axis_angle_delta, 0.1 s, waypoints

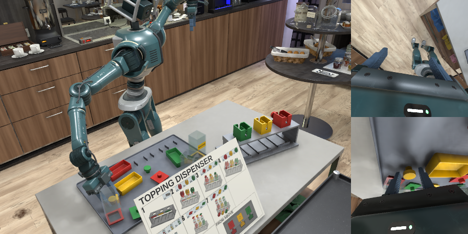R 112 -779 27, 46 -9 -88, 19 98 0, 47. L 300 291 430, 0 0 -100, 0 -100 0, 110. Base. Camera 538 -1492 831, -18 85 -50, 98 18 -6

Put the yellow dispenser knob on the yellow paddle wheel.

right position: 0.0 0.0 0.0; rotation: 0.68 0.13 0.72 0.7; gripper: 0.7
left position: 0.0 0.0 0.0
base: 0.0 0.0 0.0
